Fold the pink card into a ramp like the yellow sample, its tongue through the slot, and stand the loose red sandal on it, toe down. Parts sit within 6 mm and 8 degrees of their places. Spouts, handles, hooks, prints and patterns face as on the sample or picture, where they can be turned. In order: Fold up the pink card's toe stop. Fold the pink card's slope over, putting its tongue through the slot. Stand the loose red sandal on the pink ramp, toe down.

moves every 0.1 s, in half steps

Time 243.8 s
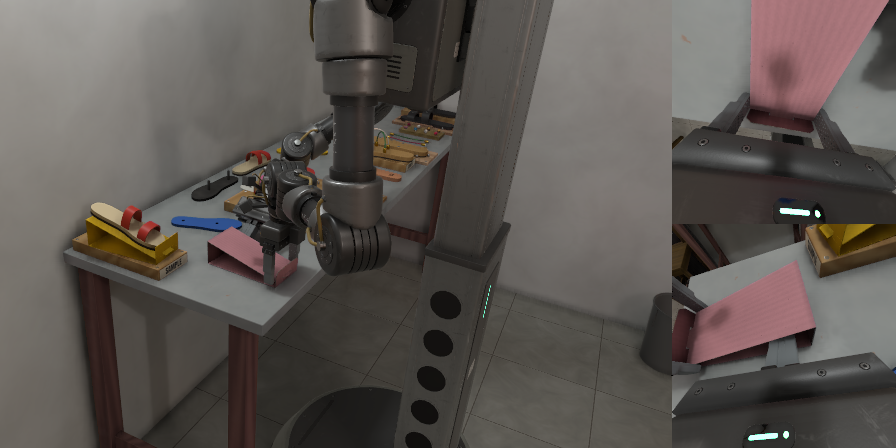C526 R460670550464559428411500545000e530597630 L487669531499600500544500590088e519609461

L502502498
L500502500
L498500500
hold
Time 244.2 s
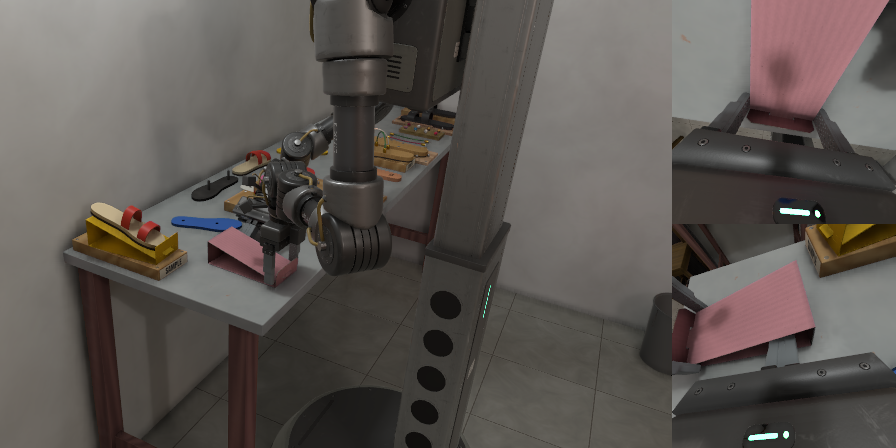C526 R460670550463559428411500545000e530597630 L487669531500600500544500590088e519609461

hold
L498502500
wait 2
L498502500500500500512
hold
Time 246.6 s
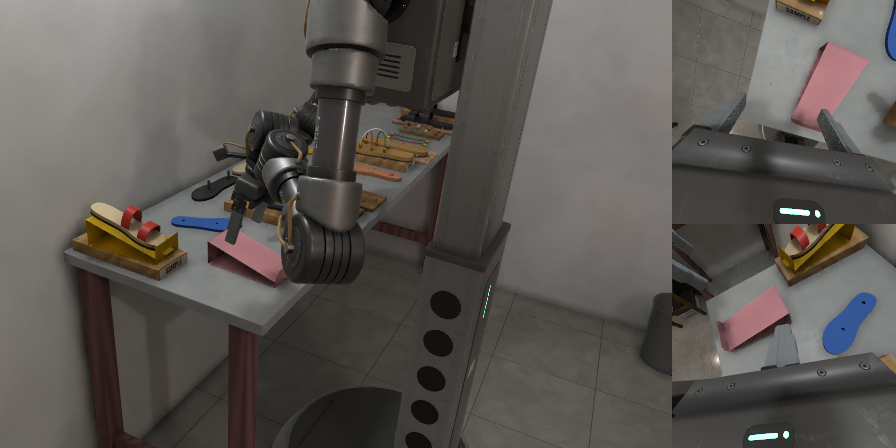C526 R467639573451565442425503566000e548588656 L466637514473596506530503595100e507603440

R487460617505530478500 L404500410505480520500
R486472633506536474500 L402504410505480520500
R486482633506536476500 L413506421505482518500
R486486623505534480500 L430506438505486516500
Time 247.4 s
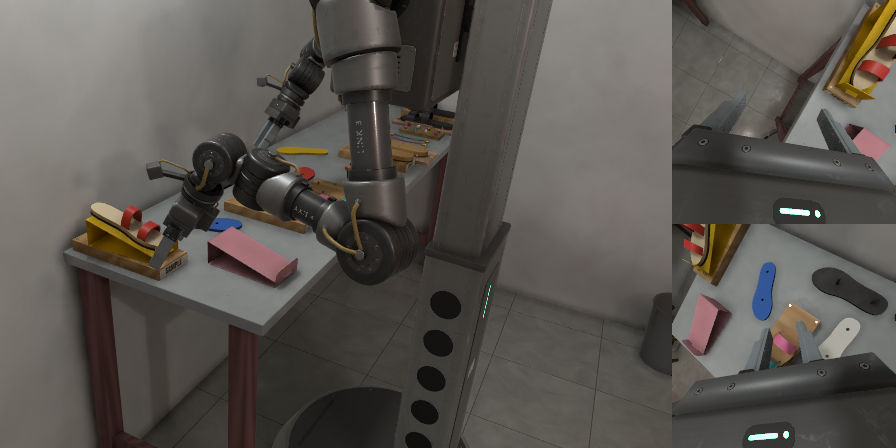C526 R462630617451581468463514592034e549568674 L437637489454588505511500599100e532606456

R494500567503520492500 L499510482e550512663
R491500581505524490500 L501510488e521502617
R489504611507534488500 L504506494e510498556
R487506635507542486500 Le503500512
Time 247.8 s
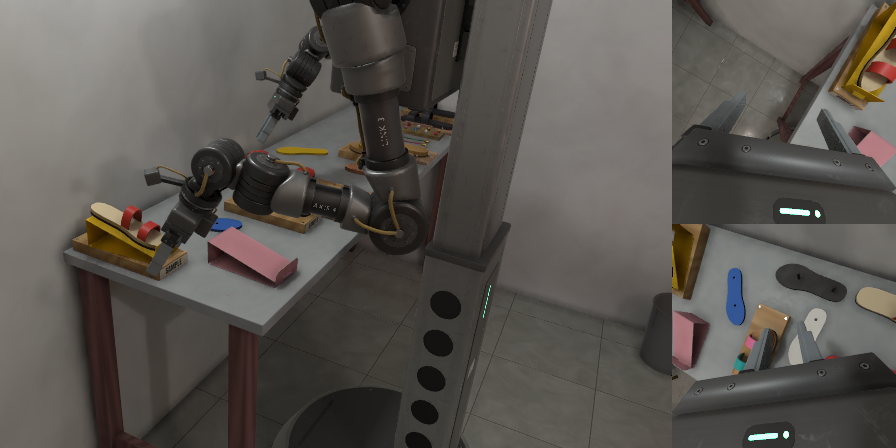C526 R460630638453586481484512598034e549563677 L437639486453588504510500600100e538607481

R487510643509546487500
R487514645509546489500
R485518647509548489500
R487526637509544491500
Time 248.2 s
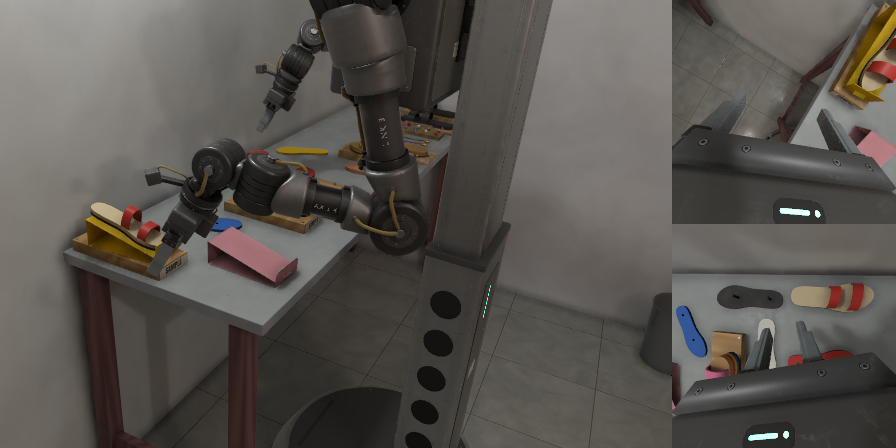C526 R457633669458591502518507598034e546560678 L437639486453588504510500600100e538607481

R489538617510538493500
R494548589510530497500
R496554556506520500500
R498554530504510500500
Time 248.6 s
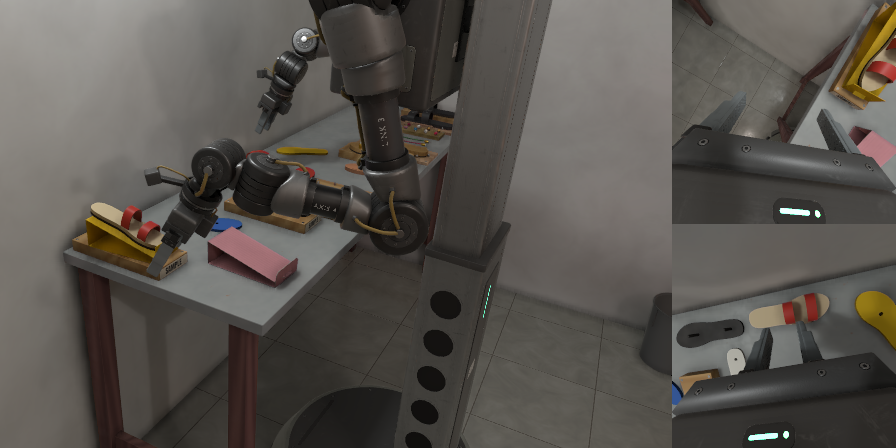C526 R455642689463592515540501592034e541562676 L437639486453588504510500600100e538607481

R499542512
R500526500
hold
R500504498
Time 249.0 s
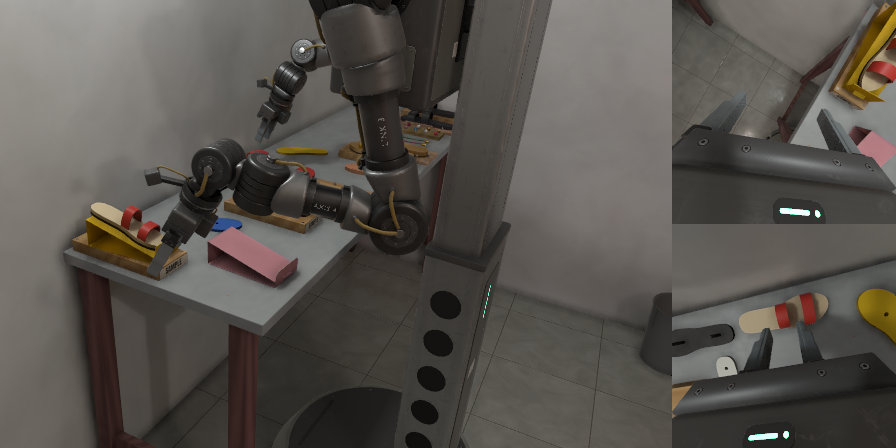C526 R455649690463591517541500591034e540564674 L437639486453588504510500600100e538607481

hold
hold
hold
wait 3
L502498500e503498510
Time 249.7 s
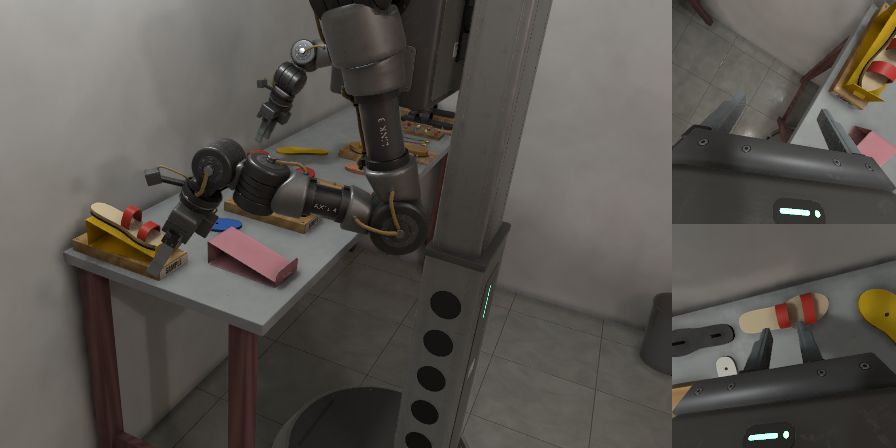C526 R455649690463591517541500591034e540564674 L437639486453588504510500600100e538607481

Le503498510
hold
hold
R498504498 L500502498
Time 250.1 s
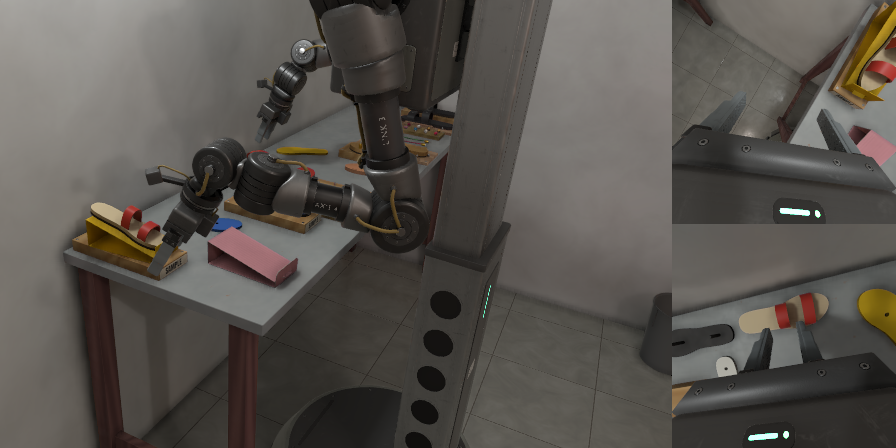C526 R455649690463591517541500591034e540564674 L437639486453588504510500600100e538607483

R498510496
R496524496
R492536501
R488546505
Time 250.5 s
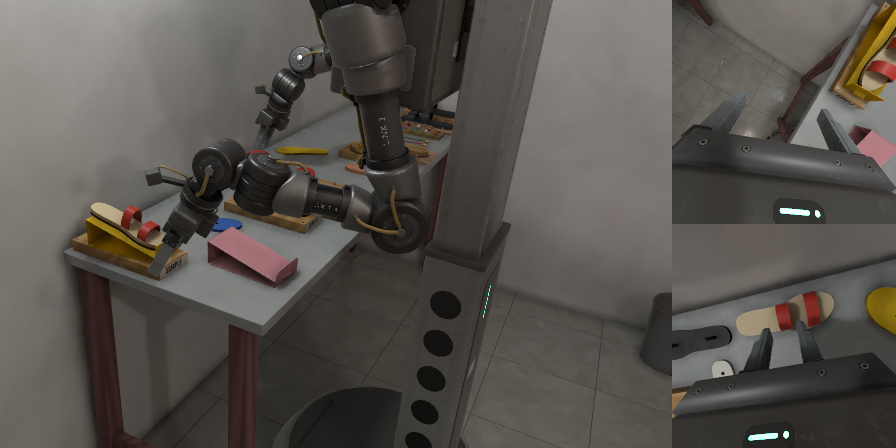C526 R454655690463591516541500591034e538566672 L437639486453588504510500600100e538607482

R486548505
R488544505
R488534505
R490522505
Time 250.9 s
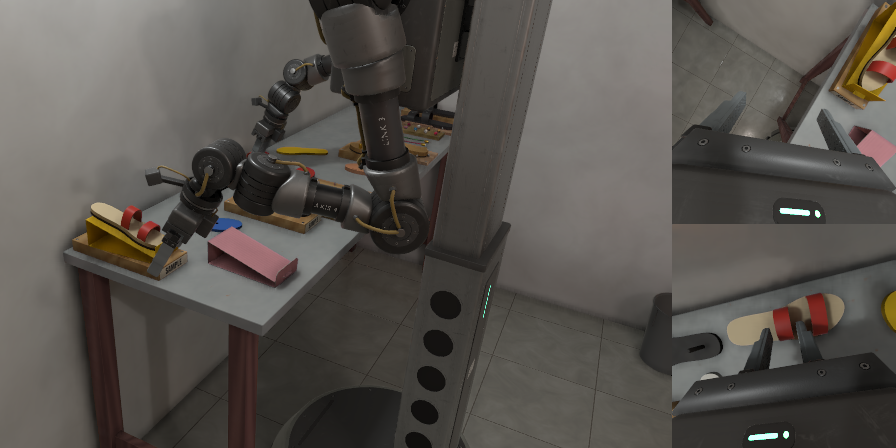C526 R451663691463591516541500591034e531570666 L437639486453588504510500600100e538607482

R494512502
R498506502
hold
hold
hold
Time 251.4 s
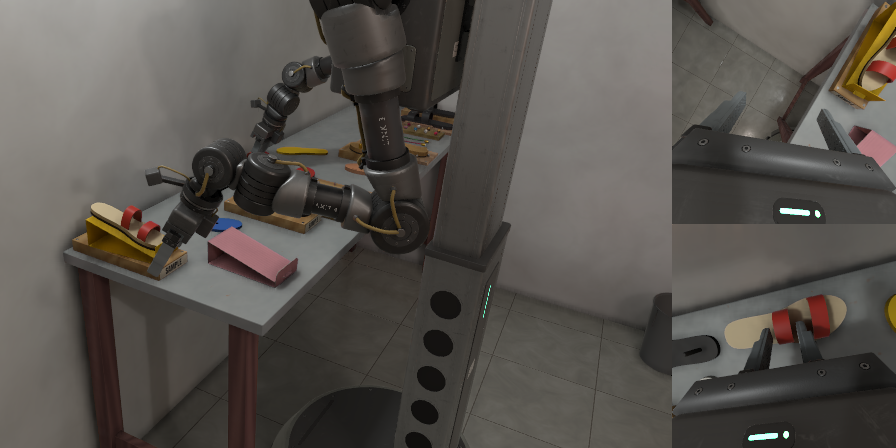C526 R451665691463591517541500591034e529570665 L437639486453588504510500600100e538607482

hold
R500500500500500500482
hold
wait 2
R500500498500500500493
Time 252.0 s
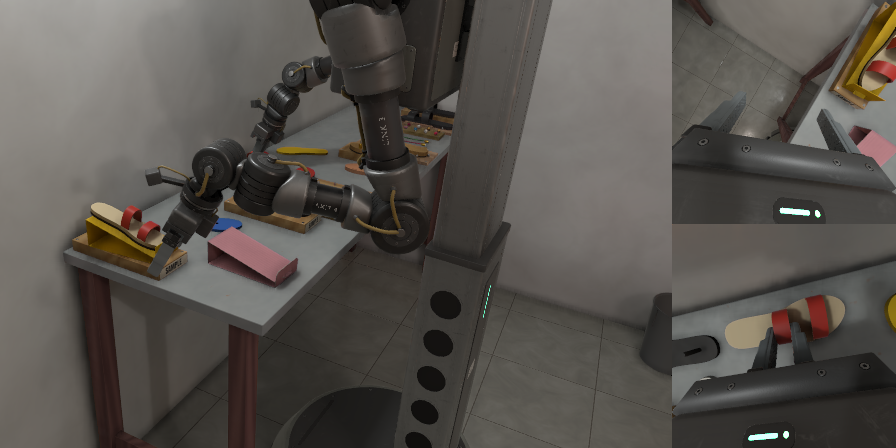C526 R451665691463591517541500591020e529570665 L437639486453588504510500600100e538607482

hold
R500494500
R500484500
R498468500500500500505
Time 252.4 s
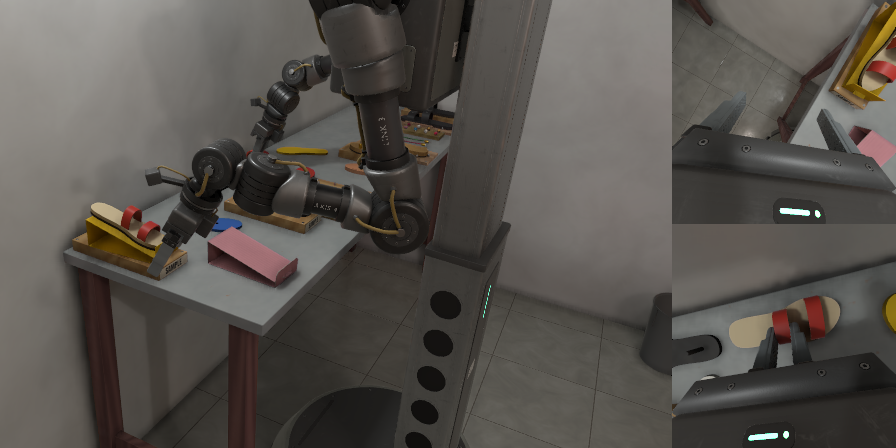C526 R451663691463591517541500591018e530570665 L437639486453588504510500600100e538607482

R500450500
R502436500
R500430500500498500507
R498442500
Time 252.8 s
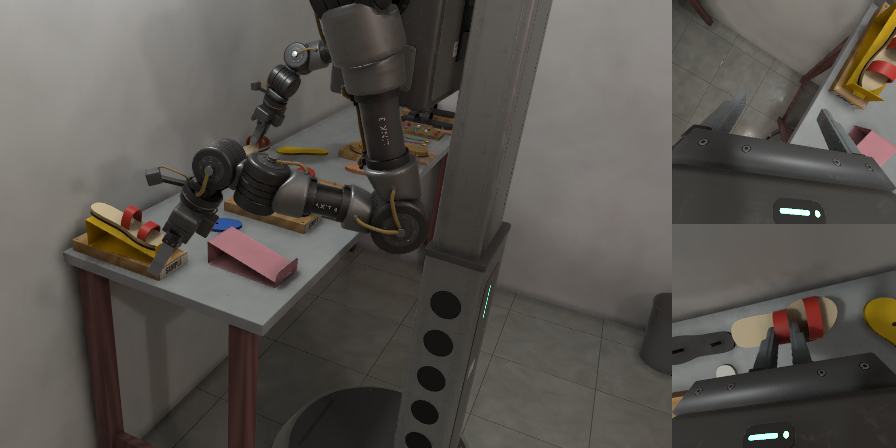C526 R451650691463591517540500591017e534565671 L437639486453588504510500600100e538607482

R500460500
R502478500
hold
hold
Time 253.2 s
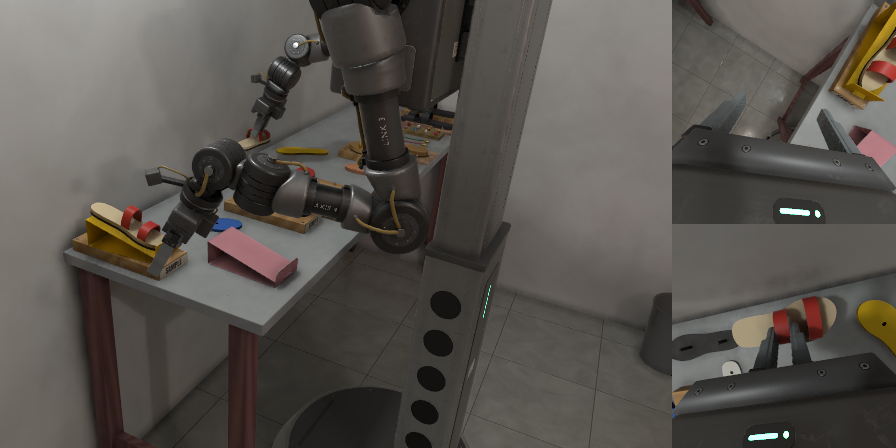C526 R451646691463592516540500592017e536562673 L437639486453588504510500600100e538607482

hold
R500488498500502500500
R500474494500504500500
R505458484498512500500
R512448465494524498500
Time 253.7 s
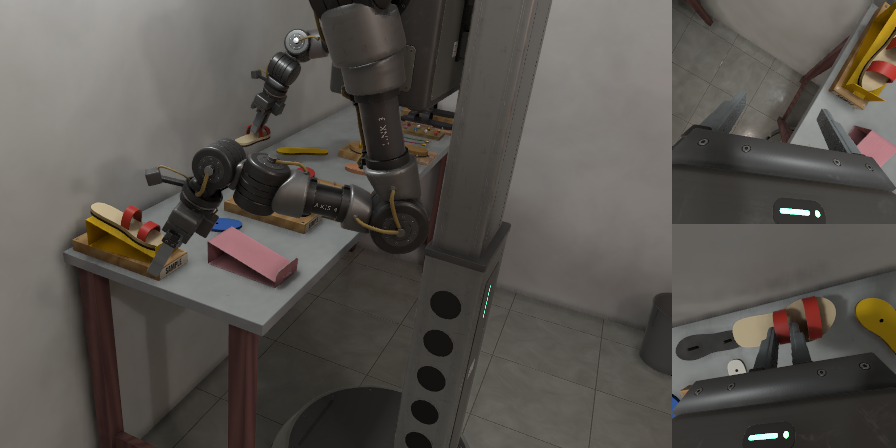C526 R451642690464592517542500591017e537561674 L437639486453588504510500600100e538607482

R521444445490540495500
R523444428488552495500
R525456424490554495500
R523468428492552497500
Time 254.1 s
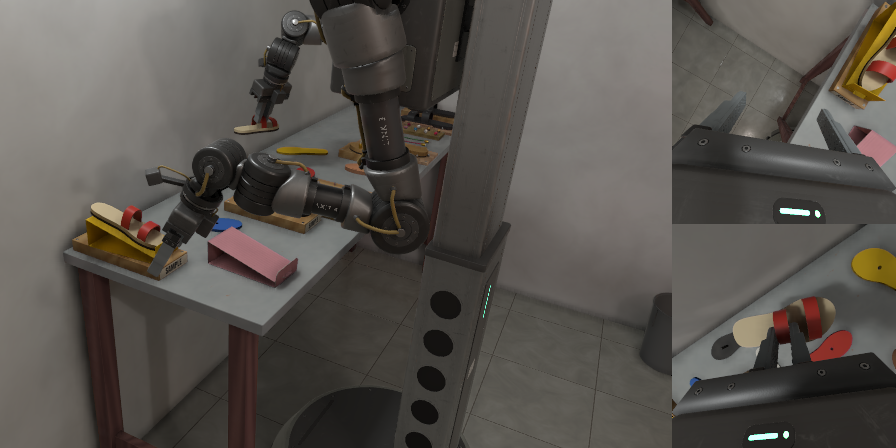C526 R456630677473594521571505570017e535561674 L437639486453588504510500600100e538607482

R520474431492550497500e453476493
R521480428492552497500e438428508
R525484428494554496500e428402509
R531486422496560496500e417402493
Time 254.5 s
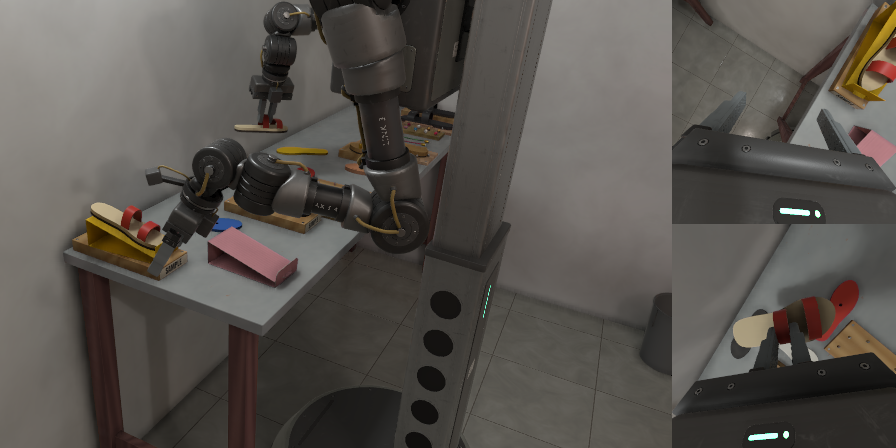C526 R461626662483595525592507539017e524550674 L437639486453588504509500600100e538607482

R535488416496566496500e406410472
R535492414498568496500e403424454
R531496422500562496500e414442447
R526498434502552498500e431460448
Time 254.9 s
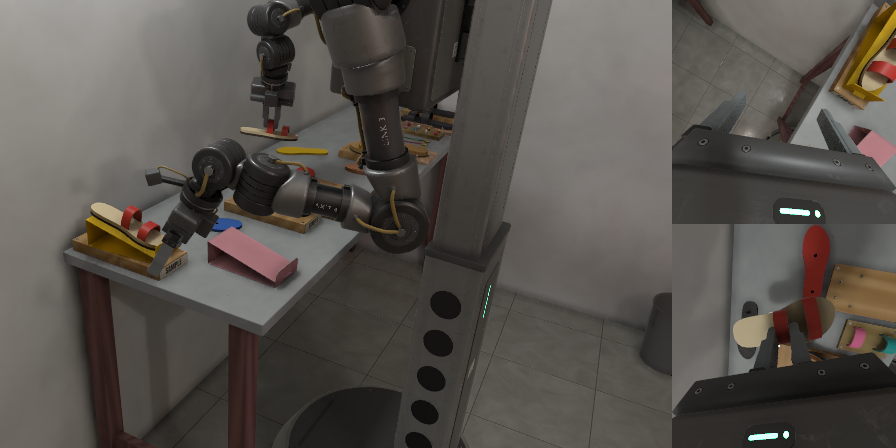C526 R467624645496596528600506493017e505534666 L437639486453588504509500600100e538607482

R519498453502536498500e453478461
R514500471502522500500e470486474
R500500500500500500500e500500500 Le500500500
R497498510
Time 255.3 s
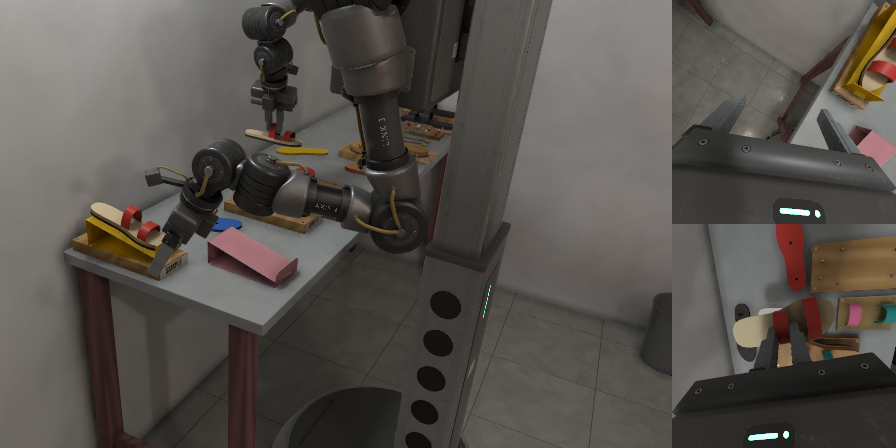C526 R470624639501595530597506478017e500531661 L437639486453588504509500600100e538607483

hold
hold
hold
L498500498
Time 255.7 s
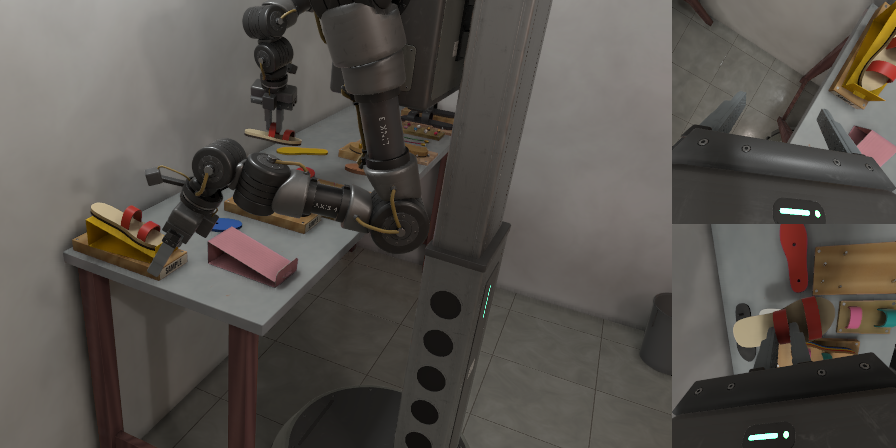C526 R470624640501596529598505479017e500532662 L437639486453588504510500600100e538607482

L492498499500496500500e489504461
L484498497500494502500e474504411
L469500492500488502500e447500363
L457502489502484504500e420492353
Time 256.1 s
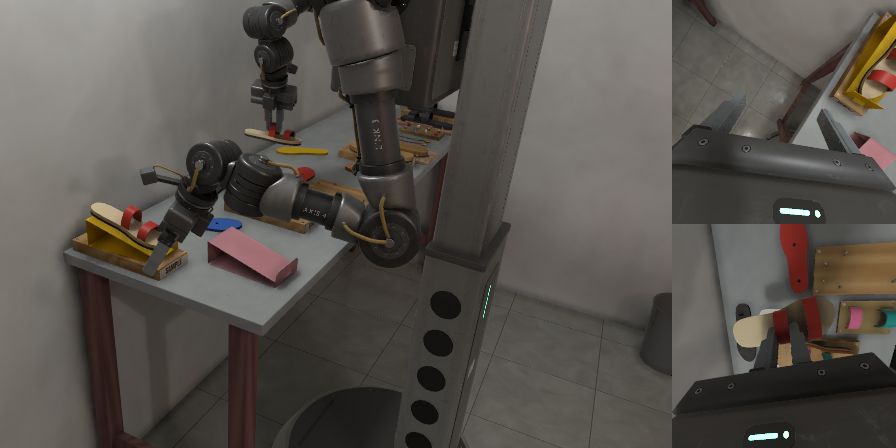C526 R470624640501596529598506479017e500531662 L434638486452588502505501600100e533607465

L451502487500482504500e410486373
L451500489500482504500e418484413
L464500496502484502500e443490454
L480500497502490502500e467494478
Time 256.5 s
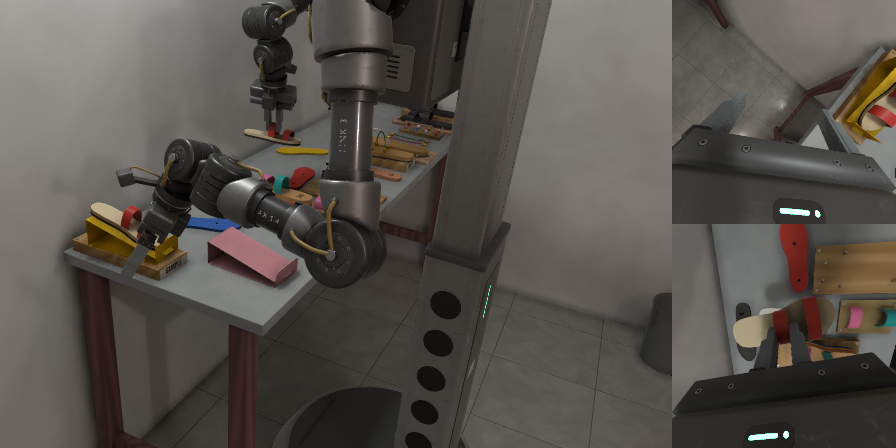C526 R469624639501596529598505479017e500532662 L424639483451587496492500600100e516604444

L492498499500496502500e483496491
Le494498496
hold
hold
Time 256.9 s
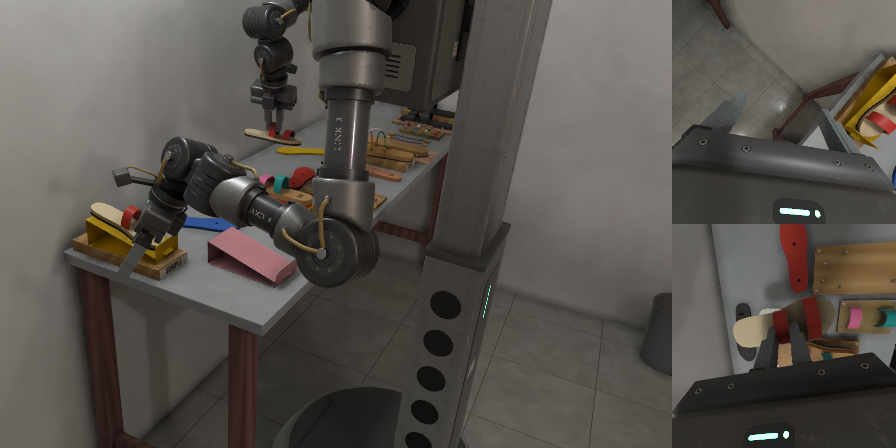C526 R470624639501596529598505479017e500532662 L423639482450586495490500599100e514604443

hold
hold
hold
L500500502
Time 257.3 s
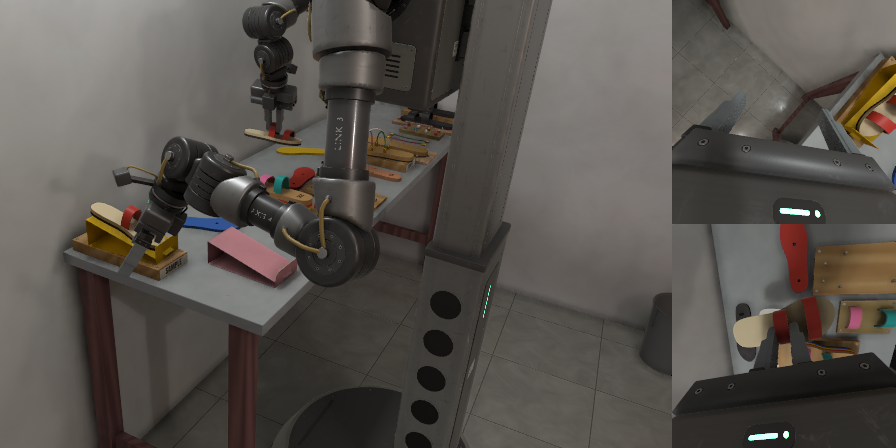C526 R470624640501596529598505479017e500532662 L423639483450586495490500599100e514604443

hold
hold
L502500500
hold
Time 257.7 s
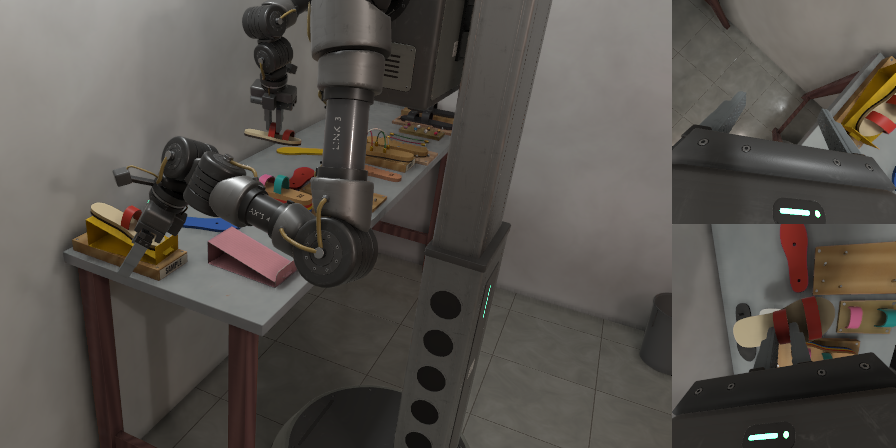C526 R470624640501596529598505479017e500532662 L423639483450586495490500599100e513603442

B500500503
B498500511
B496500524
R500498496 B494500537
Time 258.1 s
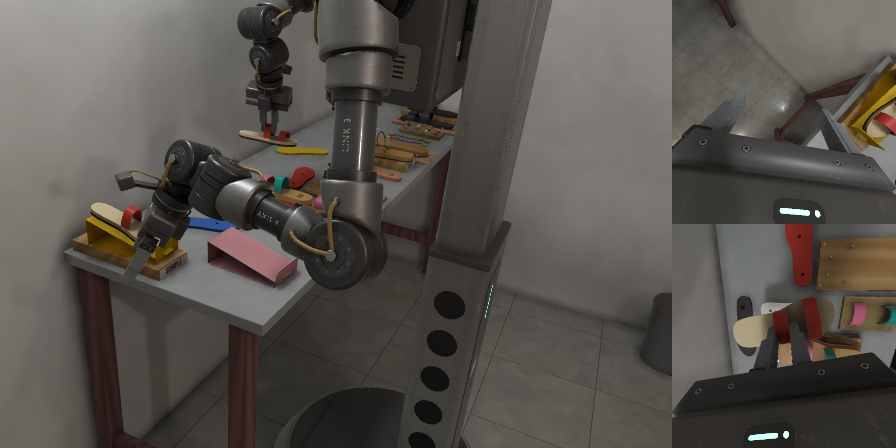C526 R465624635500596529599505484017e497532660 L427639477450586492485500599100e517603440

L502500496 B493500548
R498498496 B492500557
R498498498 L502500498 B491499565
B489499571
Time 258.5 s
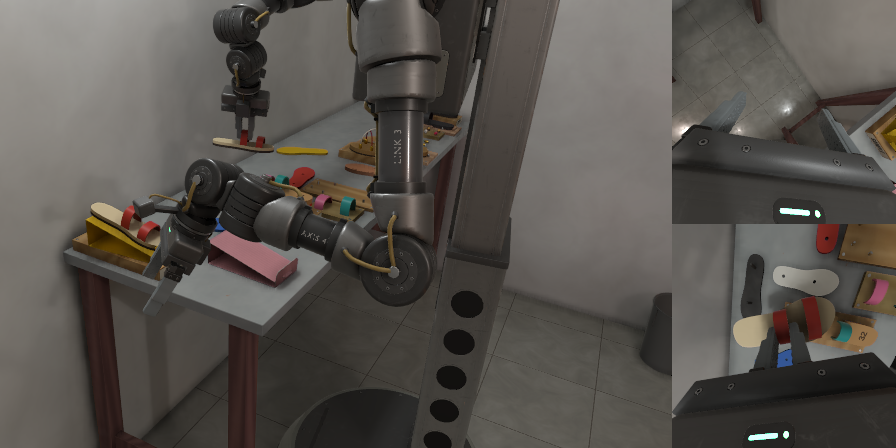C526 R451624616494596529600505502017e479532647 L442639453453586484468500595100e535604434

L502500498500498500500 B488499575
B489499575
R502498498 B489499577
B489499574
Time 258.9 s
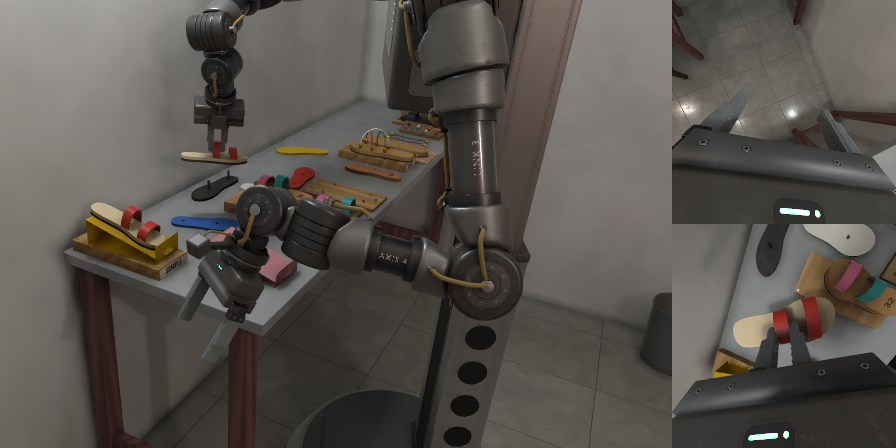C526 R440624592489596527597505522017e459532625 L464639430457586474449500586100e563603430

B489499570
B490499563
B492499555
R500498502 B493500546
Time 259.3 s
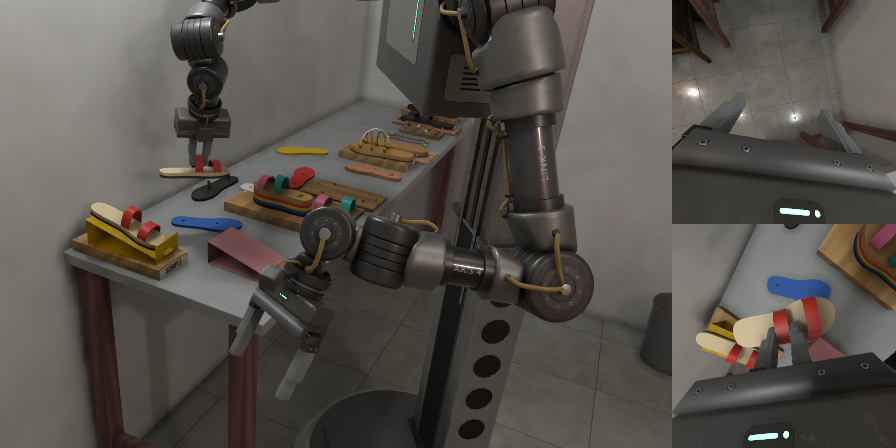C526 R435624565483596524591505542017e447532603 L492639412463586466432500573100e586603432

L498500502 B495500535
R498500504 L496498502 B497500523
L498498502500502500500 B499500511
R500500504 L496500502
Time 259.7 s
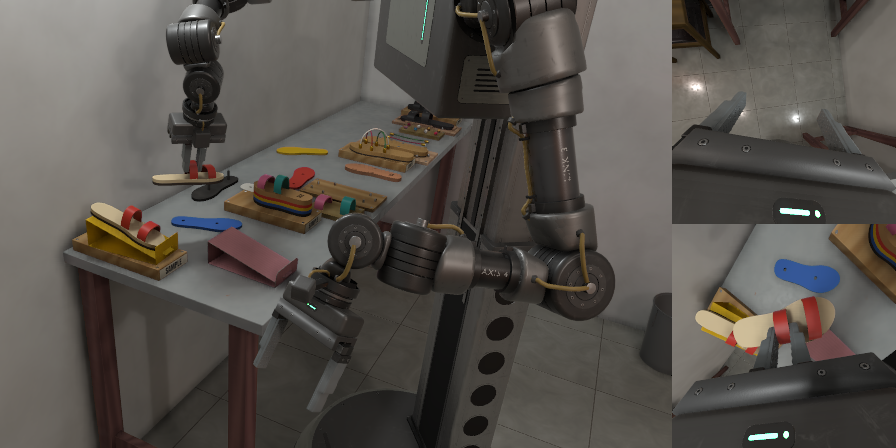C526 R434624557482596523588505547017e443532594 L499639408465586464428500570100e594604435

L498500502
hold
hold
R508498495500506500500
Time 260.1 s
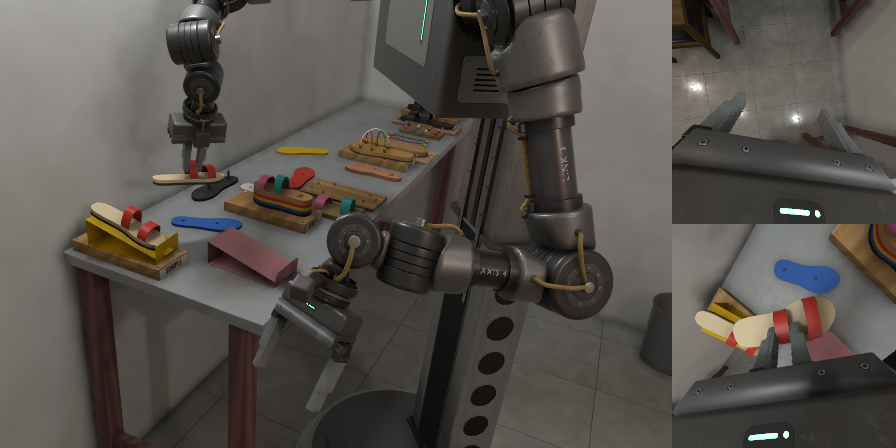C526 R434624558482596523588505547017e443532595 L499639408465586464428500570100e594604435

R517500491502514502500e496490476
R531504484502524502500e495482454
R543506477504534504500e496478434
R556510470504546506500e499478418
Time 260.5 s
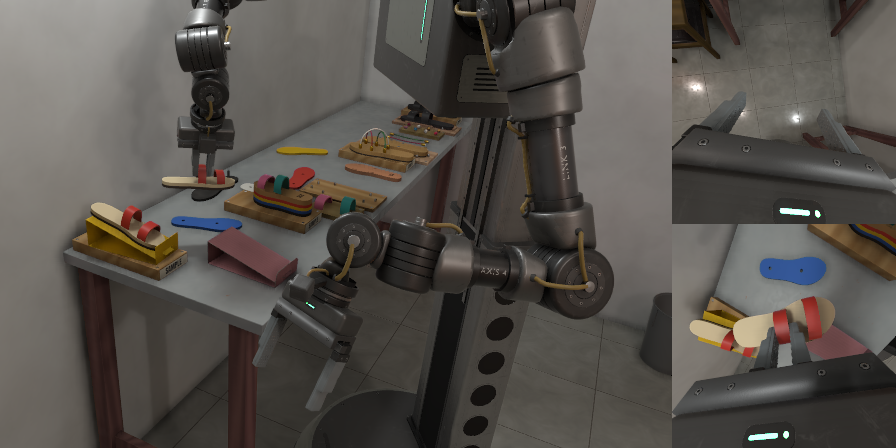C526 R441625554485595528596507528017e442529586 L499639408465586464428500570100e594603435

R568514464506554508500e505482397
R572520461508558507500e513486389
R572526461509558509500e521496388
R570534463509556511500e526516404
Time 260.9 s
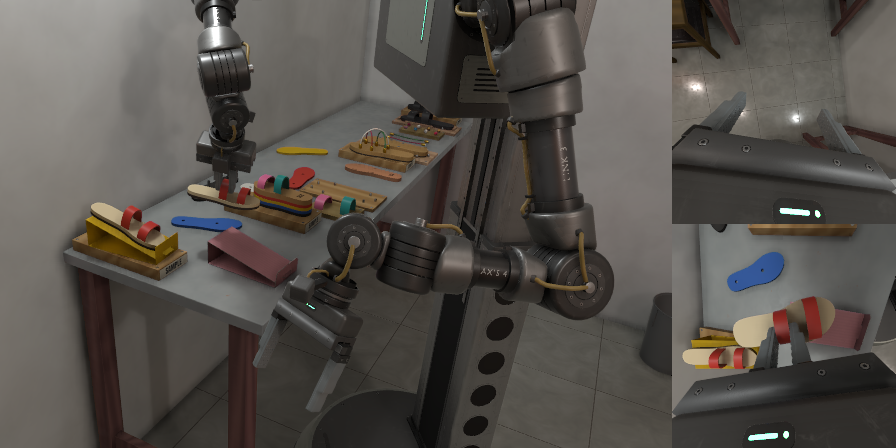C526 R454629547492592537599512492017e445526564 L499639408465587464428500570100e594604435

R568542466509554511500e531536416
R558552472509546511500e532550434
R545554477507536510500e529556454
R529554486504524506500e524554470
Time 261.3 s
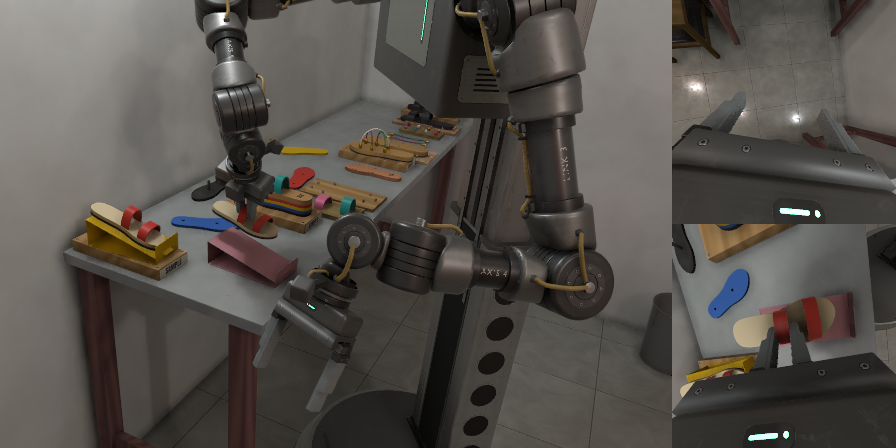C526 R466640541498589545590522461017e451536550 L499639408465587464428500570100e594604435

R515548491502512504500
R506536496500504502500
R502522500
hold
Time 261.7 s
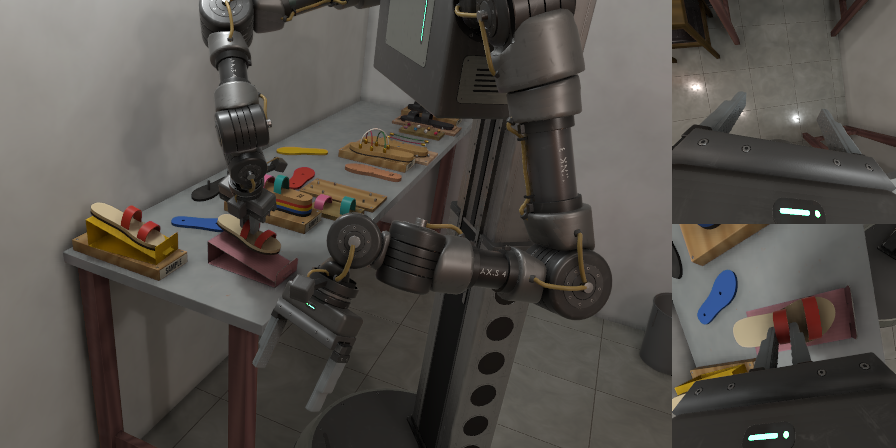C526 R468648540499589546587523456017e454543547 L499639408465586464428500570100e594604436

R500502500500500500500
hold
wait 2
R500502498
R502508494
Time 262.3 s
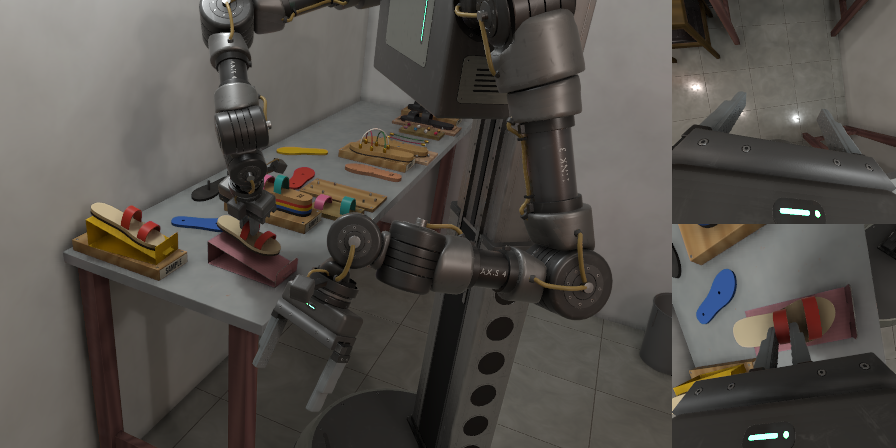C526 R468649540499589546587523456017e455543547 L499639408465586464428500570100e594604436

R505516492
R507522490
R505524492500498500500
R504522496
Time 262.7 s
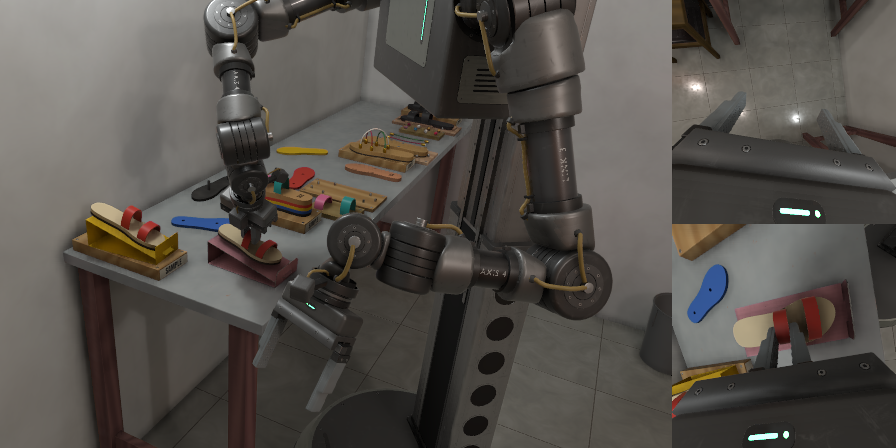C526 R469653538499589546587523457017e457547545 L499639408465586464428500570100e594604436

R504516498
R502510498
hold
hold
hold
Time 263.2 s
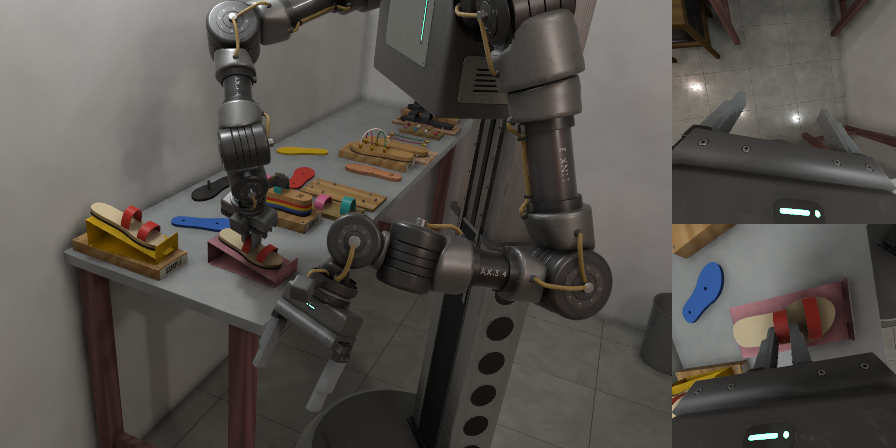C526 R470655537499589546587523457017e458549544 L499639408465586464428500570100e594604436

R500500502500500500514
hold
hold
R502498500
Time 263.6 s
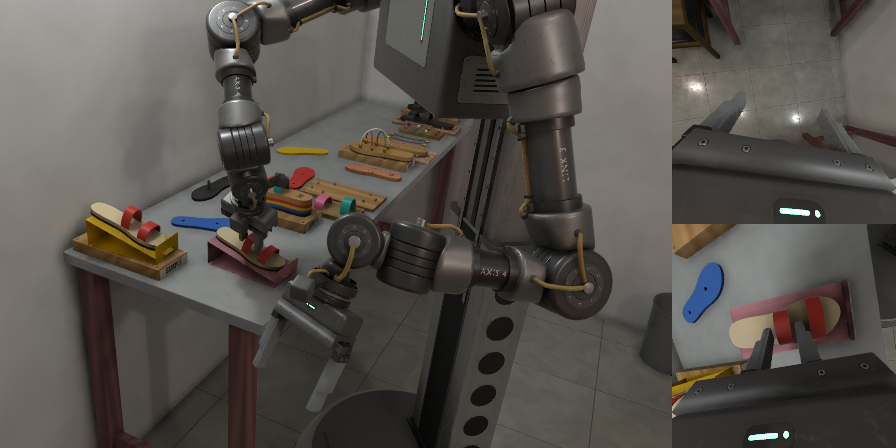C526 R470655538499589546587523457031e458549544 L499639408465586464428500570100e594604436

R502496498
R500490496
R500480494
R499468490
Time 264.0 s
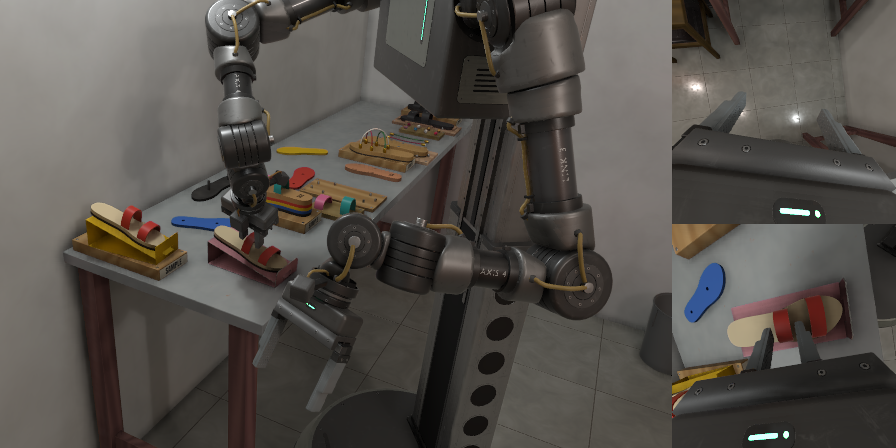C526 R470653537499589546587523457031e458548544 L499639408465586464428500570100e594604436

R501452488
R501434486e487448491
R499422490e484426493
R498414502e482412495
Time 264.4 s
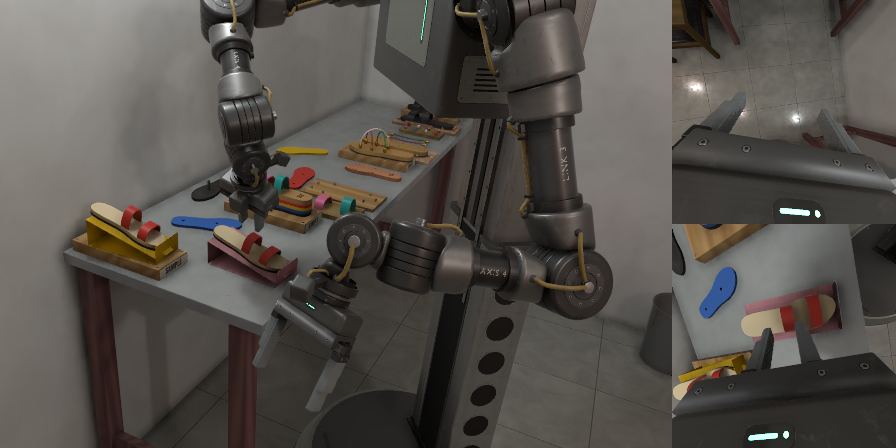C526 R470640534499589545587523457031e455537543 L499639408465586464428500570100e594604435

R499418518502500498540
R498428528502502498540
R496446530500502500540e483442523
R496464524500500500534e493448508
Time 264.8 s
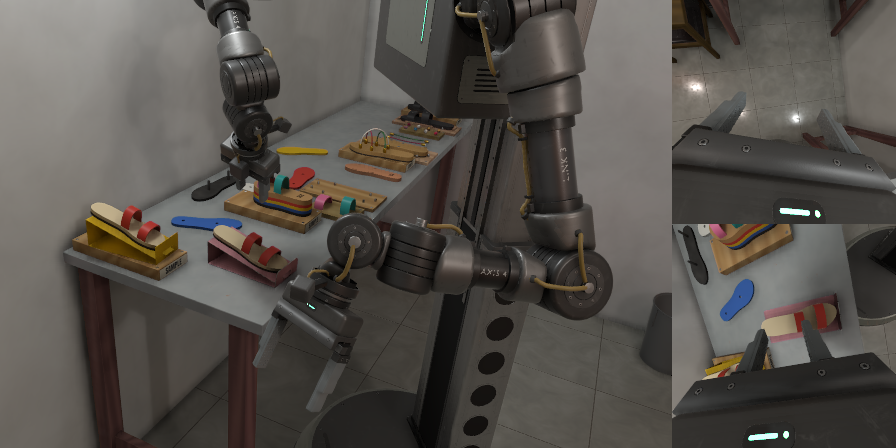C526 R469625539499589546587523456055e451522547 L499639408465586464428500570100e594604436

R499480514e498468502
hold
R500498502
hold
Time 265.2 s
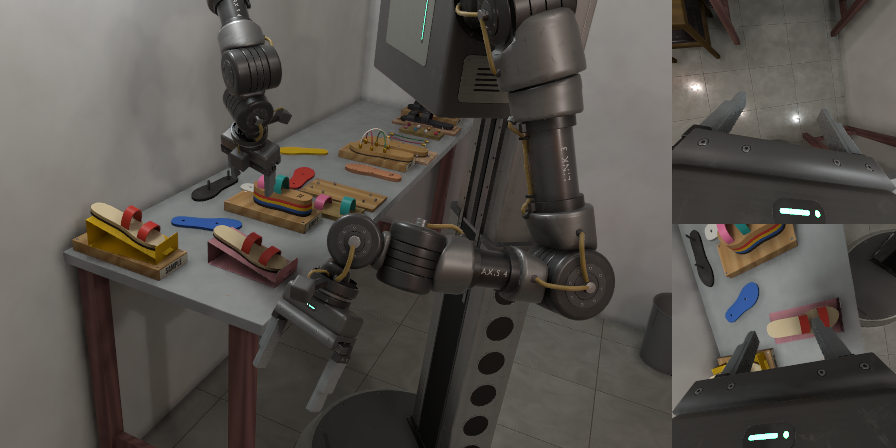C526 R469623541499589546587523457075e450518547 L499639408465586464428500570100e594603435

hold
hold
hold
hold
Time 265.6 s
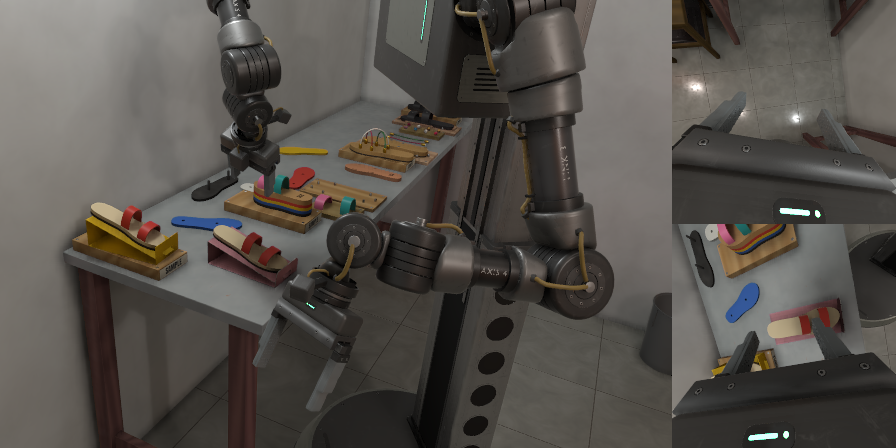C526 R469623541499589546587523457075e450518547 L499639408465586464428500570100e594604435

hold
hold
hold
hold
